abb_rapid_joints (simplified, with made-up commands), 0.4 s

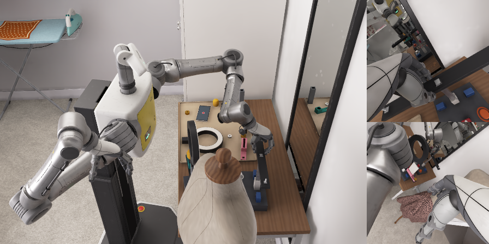R joints 125 147 -66 126 -47 113 158, 130 -428 570, -3 -22 -97, 76 63 -17, 104, tips 9 -10 133, 25 112 135, 7 113 135, -11 113 131. L joints 79 48 -84 122 46 -84 109, 622 65 275, 0 -8 -100, -98 -18 1, 29, tips 15 -26 134, 25 -72 136, 7 -72 135, -11 -47 60. Torso joints 797. Base. Camera 588 -1190 1515, -19 73 -65, 98 22 -4
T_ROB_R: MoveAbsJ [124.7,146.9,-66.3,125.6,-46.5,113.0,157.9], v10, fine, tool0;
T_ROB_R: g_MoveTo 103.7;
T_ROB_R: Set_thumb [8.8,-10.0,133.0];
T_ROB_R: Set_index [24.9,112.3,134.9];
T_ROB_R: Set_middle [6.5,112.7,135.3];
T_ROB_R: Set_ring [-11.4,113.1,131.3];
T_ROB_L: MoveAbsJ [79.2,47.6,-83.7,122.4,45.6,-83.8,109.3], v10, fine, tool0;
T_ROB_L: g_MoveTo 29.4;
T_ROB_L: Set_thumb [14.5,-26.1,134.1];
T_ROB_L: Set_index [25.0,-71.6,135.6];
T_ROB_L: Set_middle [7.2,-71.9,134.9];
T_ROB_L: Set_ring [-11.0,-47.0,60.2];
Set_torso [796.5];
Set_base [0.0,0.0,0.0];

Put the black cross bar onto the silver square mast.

T_ROB_R: MoveAbsJ [124.7,146.9,-66.3,125.6,-46.6,112.9,157.9], v10, fine, tool0;
T_ROB_R: Set_thumb [8.8,-9.9,133.1];
T_ROB_R: Set_index [24.9,112.2,134.9];
T_ROB_R: Set_middle [6.5,112.7,135.4];
T_ROB_R: Set_ring [-11.4,113.0,131.4];
T_ROB_L: MoveAbsJ [75.4,45.9,-86.9,120.2,39.7,-81.3,110.9], v150, fine, tool0;
T_ROB_L: g_MoveTo 14.4;
T_ROB_L: Set_thumb [19.5,-71.1,114.2];
T_ROB_L: Set_index [22.0,-45.8,125.6];
T_ROB_L: Set_middle [6.0,-51.6,125.5];
T_ROB_L: Set_ring [-11.0,-46.4,60.5];
Set_base [-0.1,0.1,0.0];
